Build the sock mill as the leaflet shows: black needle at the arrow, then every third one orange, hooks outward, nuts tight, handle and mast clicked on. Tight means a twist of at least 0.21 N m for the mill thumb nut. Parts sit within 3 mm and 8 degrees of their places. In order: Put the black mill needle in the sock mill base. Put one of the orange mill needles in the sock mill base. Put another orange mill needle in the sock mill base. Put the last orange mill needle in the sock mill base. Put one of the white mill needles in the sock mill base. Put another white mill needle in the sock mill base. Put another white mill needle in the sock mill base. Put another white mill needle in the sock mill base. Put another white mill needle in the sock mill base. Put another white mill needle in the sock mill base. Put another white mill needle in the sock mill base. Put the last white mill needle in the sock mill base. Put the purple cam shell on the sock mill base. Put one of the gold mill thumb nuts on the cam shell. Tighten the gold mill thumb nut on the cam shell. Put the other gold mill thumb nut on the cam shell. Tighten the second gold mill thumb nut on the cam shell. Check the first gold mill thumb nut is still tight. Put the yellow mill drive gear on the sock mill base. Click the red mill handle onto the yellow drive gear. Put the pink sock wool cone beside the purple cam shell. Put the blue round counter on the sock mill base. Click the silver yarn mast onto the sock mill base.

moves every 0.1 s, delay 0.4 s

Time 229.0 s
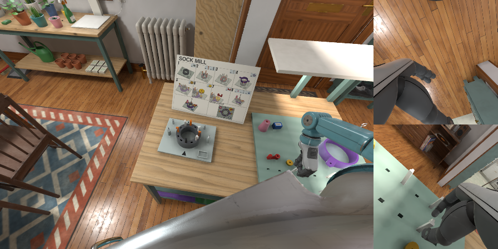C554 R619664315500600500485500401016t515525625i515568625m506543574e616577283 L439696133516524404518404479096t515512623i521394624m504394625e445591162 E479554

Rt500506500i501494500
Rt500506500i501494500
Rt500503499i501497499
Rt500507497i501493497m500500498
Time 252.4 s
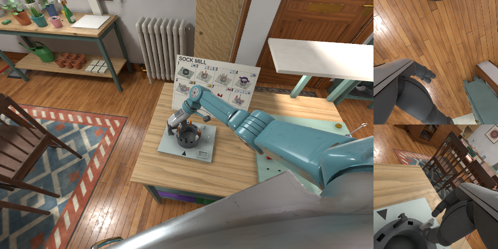C554 R490658357498600498405498470015t515526624i515569626m506544574e549589312 L439696133516524404518404479096t515512623i521394624m504394625e445591162 E479554

R514474501500502500500
R531478503499505500500
R547484504499508500500
R556490504500511500500
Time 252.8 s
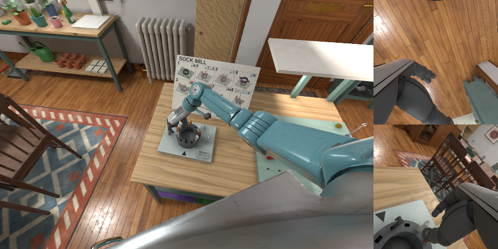C554 R490653357498600498405498470015t515526624i515569626m506544574e551590311 L439696133516524404518404479096t515512623i521394624m504394625e446591162 E479554

R559494504500515500500
R559497502500518500500
R560499500500521499500
R560500496500523499500
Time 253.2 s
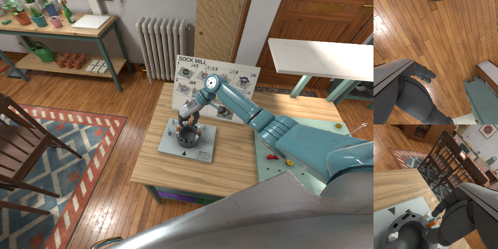C554 R506644358498600498402498479015t515526624i515569626m506544574e565591309 L439696133516524404518404479096t515512623i521394624m504394625e446591162 E479554

R559500493500524500500
R558501489500524500500
R558501486500525499500
R557502484500525499500
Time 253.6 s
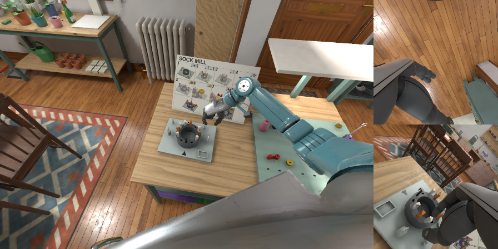C554 R531643359499600499400499508015t515526624i515569626m506544574e587592300 L439696133515524404518404478096t515512623i521394624m504394625e445591162 E479554

R557502482500525499500
R556503479500525500500e521491452
R555504477500525500500e513495451
R553505473499525499500e507496450
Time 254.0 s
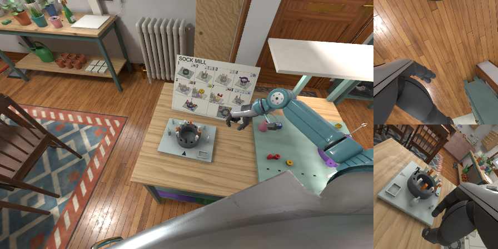C554 R556643354499600500410499543015t515526624i515569626m506544574e606589283 L439696133515524404518404478096t515512623i521394624m504394625e445591162 E479554

R552505471499525499500
R551506469500525499500
R550508467500525499500
R548509465499524499500
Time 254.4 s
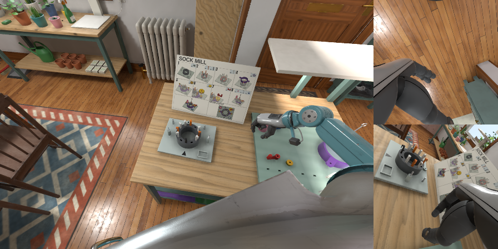C554 R581644345499600501432499574015t515526624i515569626m506544574e615585263 L439696133515524404518404478096t515512623i521394624m504394625e445591162 E479554

R546509463499524499500
R545509462500523499500
R544509460500521499500
R543510459499519499500
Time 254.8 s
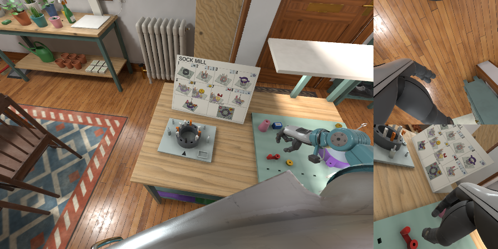C554 R601648329499600501464499593015t515526624i515569626m506544574e613585240 L437698131515524404518404478096t515512623i521394624m504394625e443593160 E479554

R541511459499516499500
R537510462500511500500e488498482
R532508466500507500500e486504487
R524507473500504499500e490503492
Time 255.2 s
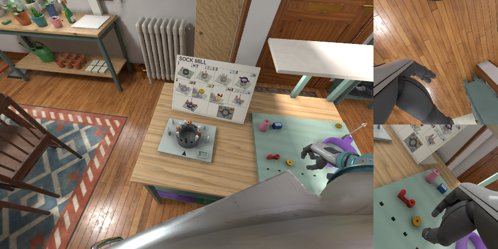C554 R620652312500600500496500600015t515526624i515569626m506544574e607584224 L437698131515524404518404478096t515512623i521394624m504394625e443593160 E479554

R518505480500503499500
R511503489
hold
R500500500
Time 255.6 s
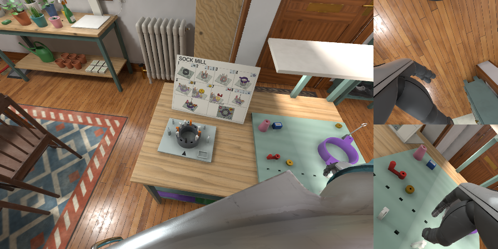C554 R637654299500600500511500599015t515526624i515569626m506544574e604581218 L439696133516524404518404478096t515512623i521394624m504394625e445591162 E479554

hold
hold
hold
hold
R499500500
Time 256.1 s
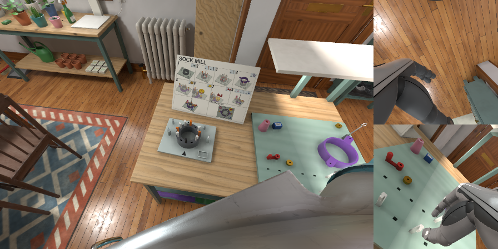C554 R639657293501600500513500599015t515526624i515569626m506544574e600583214 L437698131515524404518404478096t515512623i521394624m504394625e443593160 E479554

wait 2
R500507499500497501500
R500514498500494501500
R500517499
R500516499
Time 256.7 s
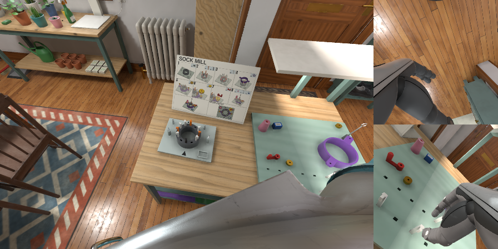C554 R639657293501600500513500599015t515526624i515569626m506544574e600583214 L437698131515524404518404478096t515512623i521394624m504394625e443593160 E479554

R500513500
R500510499499500500500
R500506500
hold
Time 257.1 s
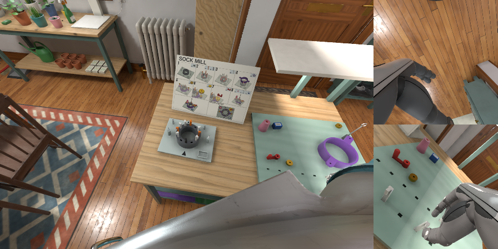C554 R639663292500600500508500600015t515526624i515569626m506544574e601584216 L437698131515524404518404478096t515512623i521394624m504394625e443593160 E479554

hold
hold
hold
Rt500502500i500496500
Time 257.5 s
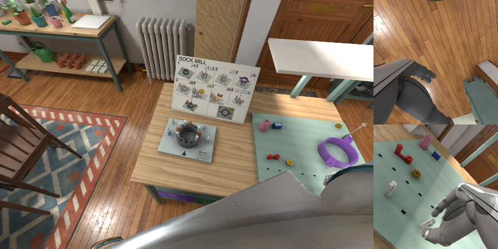C554 R639666292500600499508501600015t515526624i515569626m506544574e600586218 L437698131515524404518404478096t515512623i521394624m504394625e443593160 E479554

Rt500505500i500494500
Ri500494500
Rt500504500i501494500
Rt500504500i501494500
Rt500504500i501494500
Rt500504500i501494500
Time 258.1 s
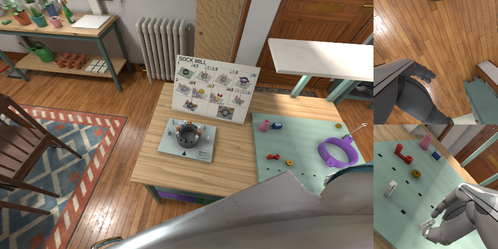C554 R639666292500600499508501600011t515528624i515565626m506544574e600586218 L437698131515524404518404478096t515512623i521394624m504394625e443593160 E479554

Rt500504500i501494500
Rt500504499i500495498
R500500500t501509497i501491496m500500497
Rt502514495i502487494
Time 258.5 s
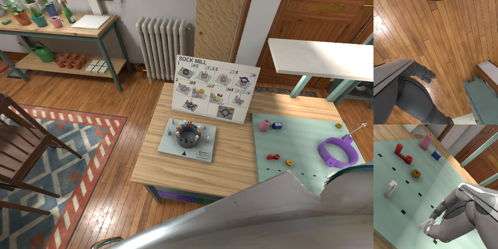C554 R639666292500600499508501600003t515533624i516558626m506544574e600586218 L437698131515524404518404478096t515512623i521394624m504394625e443593160 E479554

Ri502488495m500500497
Ri502487496m500500497
Rt501513496i502487495m500500497
Rm500500497
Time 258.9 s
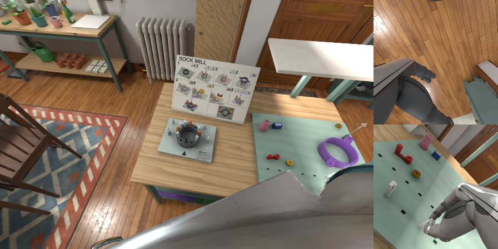C554 R639666292500600499508501600002t515533624i516556625m506544573e600586218 L437698131515524404518404478096t515512623i521394624m504394625e443593160 E479554

R500498500
R500489500m500500497
R498479501
R494474508
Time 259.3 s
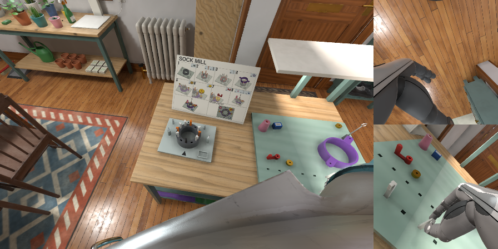C554 R639666292500600499508501600001t515534624i516556626m506544569e600586218 L437698131515524404518404478096t515512623i521394624m504394625e443593160 E479554

R490474518500499500500m500500497e500499498
R483474532e499509508
R477476544500498500500e503511517
R474478550500497500500m500501498
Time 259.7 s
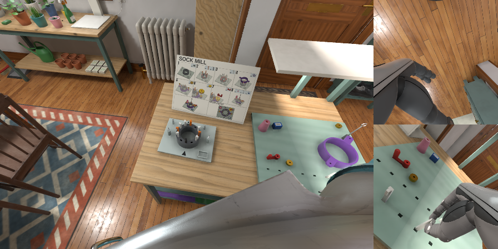C554 R638660293500600499508501600001t515534624i516556625m506544566e601584216 L437698131515524404518404478096t515512623i521394624m504394625e443593160 E479554

R473481552501497500500
R472483552501497500500
R471484552501496500500e513507538
R471485552501495500500e514504542
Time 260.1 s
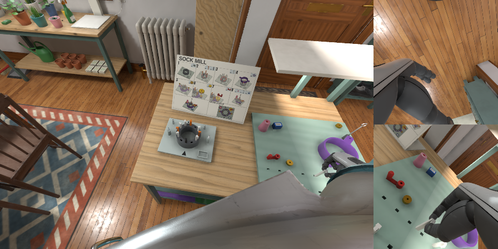C554 R632647310500600499506501600001t515534624i516556625m506544564e604584221 L439696133516524404518404479096t515512623i521394624m504394625e446591162 E479554

R470486552501495500500
R467486549501495501500
R463486546501495500500
R458487542501495500500
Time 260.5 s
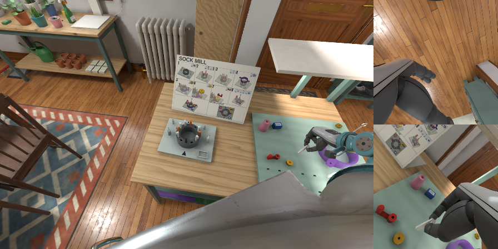C554 R620640332500600500500500600001t515534624i516556625m506545562e609588235 L439696133516524404518404478096t515512623i521394624m504394625e445591162 E479554

R453488537501495500500
R449490529500495500500
R445492522501495501500
R442494514501495501500
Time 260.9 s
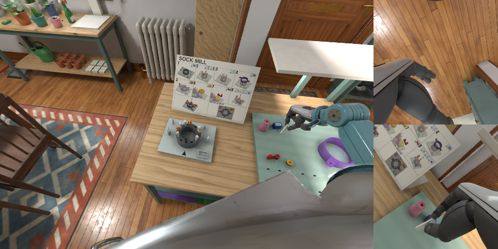C554 R605634353500600501493499600001t515534624i516556625m506545562e611590255 L439696133516524404518404479096t515512623i521394624m504394625e445591162 E479554

R440496507501495500500
R439497499501495500500
R439499492501495501500
R440501487500495501500
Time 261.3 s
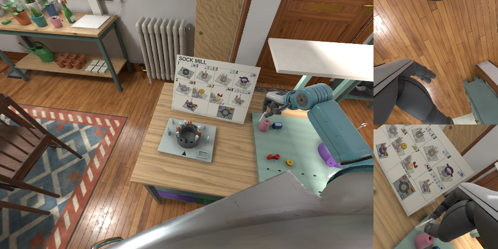C554 R582630365500600502486498599001t515534624i516556625m506545562e607592270 L439696133516524404518404479096t515512623i521394624m504394625e445591162 E479554

R441501484500495501500
R442502482501495501500
R442504481501496500500
R442506481500497500500
